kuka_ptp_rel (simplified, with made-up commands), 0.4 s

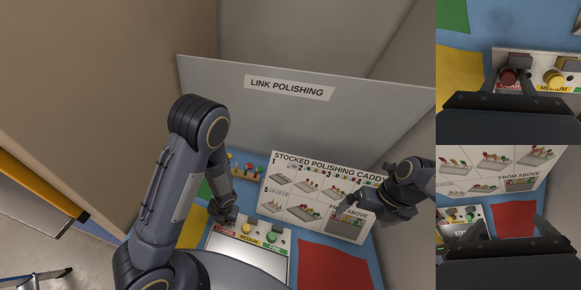R joints -18 10 -31 110 -17 58 -4, 384 -316 252, 1 0 -100, 0 -100 0, 110. L joints -34 50 -18 129 -26 11 46, 315 96 45, 0 0 -100, -1 -100 0, 50. Torso joints 592. Base. Camera 48 25 787, 65 22 -73, 32 -95 0

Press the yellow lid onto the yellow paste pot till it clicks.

L: PTP_REL {A1 -0.17, A2 -1.68, A3 0.30, A4 0.36, A5 0.16, A6 1.39, A7 -0.21}
L: GRIP(49.8)
